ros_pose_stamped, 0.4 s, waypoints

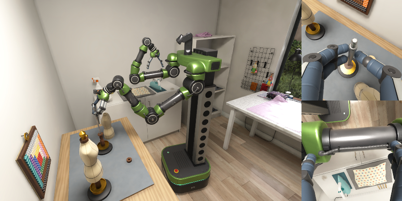R 252 -230 1283, 0 0 -100, 100 0 0, 126, tips 0 -75 146, 12 74 147, -12 74 147. L 767 280 1151, 52 47 -72, 67 -74 0, 10, tips 0 13 144, 12 -13 146, -12 -14 146. Base. Camera 575 1137 1599, -17 -89 -43, -98 21 -5
right_pose: {position: {x: 0.2517, y: -0.2295, z: 1.2828}, orientation: {x: -0.707, y: -0.707, z: 0.001, w: 0.000}}
right_gripper: {position: 0.1261}
right_thumb: {thumb_x: 0.0000, thumb_y: -0.0748, thumb_z: 0.1456}
right_index: {index_x: 0.0115, index_y: 0.0736, index_z: 0.1467}
right_middle: {middle_x: -0.0115, middle_y: 0.0736, middle_z: 0.1467}
left_pose: {position: {x: 0.7665, y: 0.2800, z: 1.1513}, orientation: {x: -0.864, y: -0.333, z: -0.352, w: 0.135}}
left_gripper: {position: 0.0097}
left_thumb: {thumb_x: 0.0000, thumb_y: 0.0133, thumb_z: 0.1442}
left_index: {index_x: 0.0115, index_y: -0.0129, index_z: 0.1459}
left_middle: {middle_x: -0.0115, middle_y: -0.0140, middle_z: 0.1463}
base: {forward: 0.0000, left: 0.0000, turn_left: 0.000}

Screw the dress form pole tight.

right_pose: {position: {x: 0.2518, y: -0.2299, z: 1.2827}, orientation: {x: -0.707, y: -0.707, z: 0.001, w: 0.001}}
left_pose: {position: {x: 0.7697, y: 0.2789, z: 1.1525}, orientation: {x: -0.653, y: -0.653, z: -0.270, w: 0.272}}
left_gripper: {position: 0.0135}
left_thumb: {thumb_x: 0.0000, thumb_y: 0.0160, thumb_z: 0.1453}
left_index: {index_x: 0.0115, index_y: -0.0140, index_z: 0.1458}
left_middle: {middle_x: -0.0115, middle_y: -0.0150, middle_z: 0.1462}
base: {forward: 0.0000, left: 0.0001, turn_left: 0.000}
